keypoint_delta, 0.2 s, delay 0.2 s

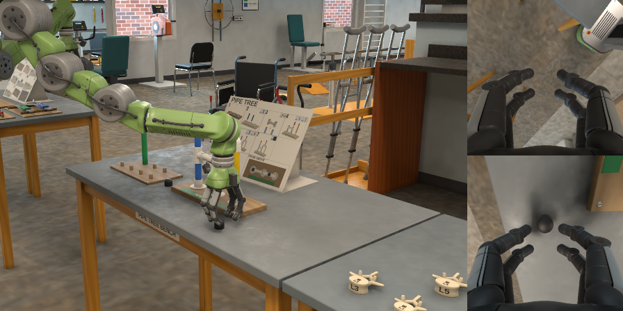R -29 577 1481, 0 100 0, 77 0 63, 40, tips 18 -28 146, 18 28 146, -18 27 146, -18 -27 147. L -679 281 2349, 0 100 0, -36 0 -93, 33, tips 18 25 146, 18 -25 147, -18 -24 147, -18 24 147. Base. Camera 1467, 0 26 97, 100 0 0

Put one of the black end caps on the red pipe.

R500521501497500495504501502t500500500m500500500r500500500 L501500500501500504497500496t500500500i500500500m500500500r500500500 B500500500
